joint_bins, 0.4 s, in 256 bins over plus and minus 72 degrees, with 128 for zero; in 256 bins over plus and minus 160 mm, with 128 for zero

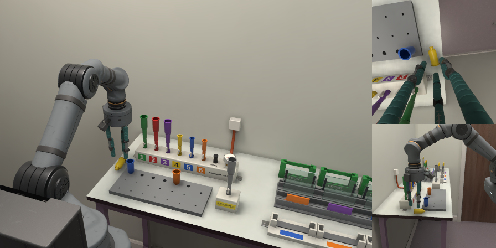R joints -64 60 44 76 -19 71 -51, 571 174 880, 0 0 -100, -58 81 0, 43. Torso joints 701. Base. Camera -390 -394 1641, 82 27 -50, 32 -95 2

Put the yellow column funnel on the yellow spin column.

128 128 129 128 128 127 129 85 128 128 128 128
